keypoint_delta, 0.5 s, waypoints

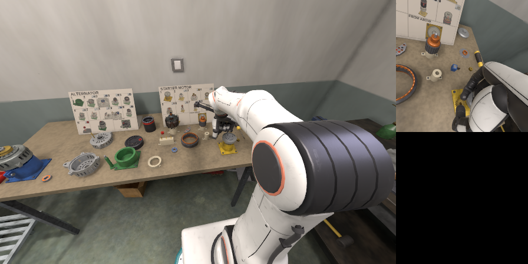R 112 531 569, -11 98 -17, 50 20 84, 5, tips 24 47 155, 25 82 157, 9 64 90, -15 61 80, -31 60 73. Base. Camera 655, 0 66 75, 100 0 0

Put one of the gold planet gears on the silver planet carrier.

R575491532502502506498499497t501509496i501492496m500500499r500500500l501500501
